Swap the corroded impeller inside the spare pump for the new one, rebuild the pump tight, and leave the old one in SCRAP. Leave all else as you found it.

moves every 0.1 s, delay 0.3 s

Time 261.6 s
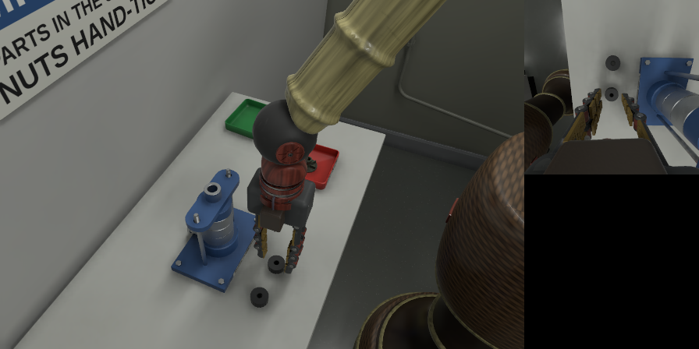C546 R508653349500600500406500535041e574502358

hold
R501502501
R501506501
R502512500
R502514500
R502513500
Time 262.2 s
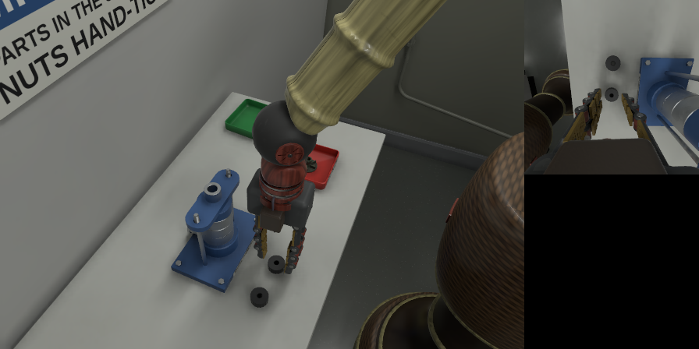C546 R508653349500600500406500535041e574502358

R501508500
hold
hold
hold
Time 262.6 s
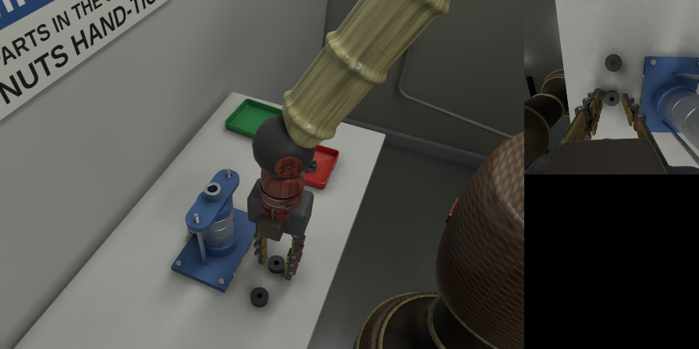C546 R508659349501600500406501535041e571505357

R501498501500500501483
hold
hold
hold
